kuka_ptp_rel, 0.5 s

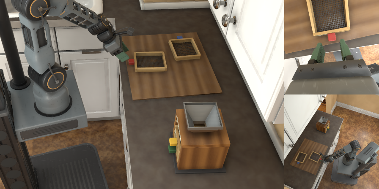R joints -26 -8 141 -51 29 83, 399 90 63, 55 -14 -82, -25 -97 0, 46. Torso joints 458. Base. Camera 42 -1103 1043, 25 67 -70, 95 -32 3

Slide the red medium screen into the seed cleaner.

PTP_REL {A1 0.67, A2 1.76, A3 -0.27, A4 -2.15, A5 -1.28, A6 1.89}
